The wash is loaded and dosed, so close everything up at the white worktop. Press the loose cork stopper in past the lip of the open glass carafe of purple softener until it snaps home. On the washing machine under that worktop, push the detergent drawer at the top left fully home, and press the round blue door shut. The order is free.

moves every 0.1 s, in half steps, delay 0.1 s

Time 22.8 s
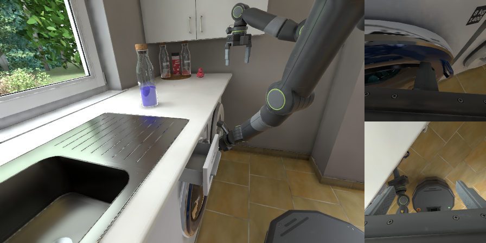C525 R567527470500600500591500542110e620497428 L527626439446562557571497570000e571537363

hold
L487498504
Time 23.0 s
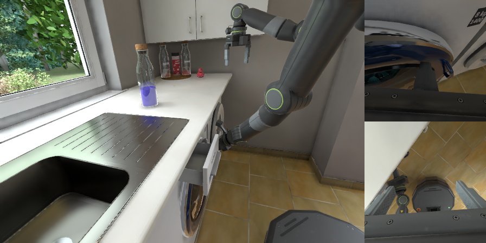C525 R566527471500600500591500542110e620497429 L527626440446562557571497570000e571537363

L500498500500500500500
L516498490505502497500
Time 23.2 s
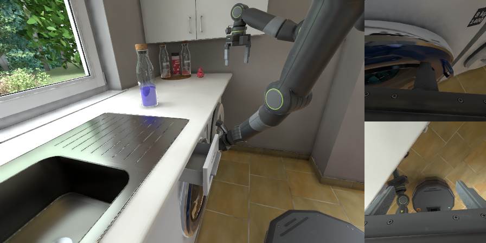C525 R566527471500600500591500542110e620497428 L527626440445561557571497570000e571537363

L530498476507506493500
R505496495 L534502444507504493500
